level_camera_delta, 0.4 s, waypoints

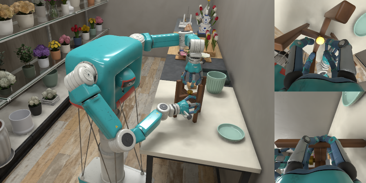R 338 640 1024, 94 1 34, -25 71 66, 25, tips 0 -7 121, 7 0 123, 0 32 122, -31 0 122. L 309 552 1109, 0 100 1, 100 0 -7, 46, tips 0 30 123, 30 0 123, 0 -30 123, -29 0 123. Base. Camera 763, 1 48 88, 100 -1 0

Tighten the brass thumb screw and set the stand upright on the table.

R493475495518497512485t504519486i470508475m508460475r532512484 L525353540480511474499t500500499i501500499m500500500r500500500 B500500500
